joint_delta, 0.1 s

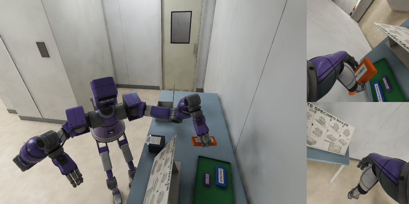R joints 89 67 -19 128 88 -98 27, 421 -246 275, -1 0 -100, 91 42 -1, 80, tips 15 -1 125, 21 94 125, 4 94 125, -12 95 122. L joints 105 52 -21 86 57 -104 -22, 570 409 338, 15 31 -94, -90 43 0, 52, tips 15 -14 124, 21 -80 126, 4 -81 125, -12 -75 122. Torso joints 382. Base. Camera 1030 -83 995, -77 35 -54, 44 90 -4

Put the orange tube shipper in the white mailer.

R504499500499501498501501t500500500i500500500m500501500r499500500 L504499499499500498500485t500488499i500508499m500504499r500502500 B500500500
